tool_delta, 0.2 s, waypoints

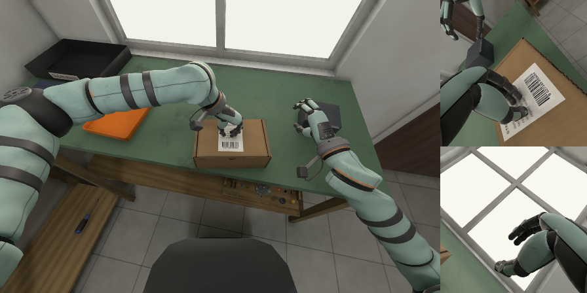R 218 344 310, -17 58 79, -12 -81 57, 39, tips 12 13 105, 17 65 105, 3 65 105. L 25 408 298, -10 99 3, -99 -10 -8, 13, tips 13 -26 104, 17 -51 105, 3 -52 105. Base. Head 0 45. Camera 1263, 0 85 52, 100 0 0

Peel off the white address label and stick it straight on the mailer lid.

R482502499499501500501t500500500i500500500m500500500 L501501509499500500501t500500500i500498501m500500500 B500500500
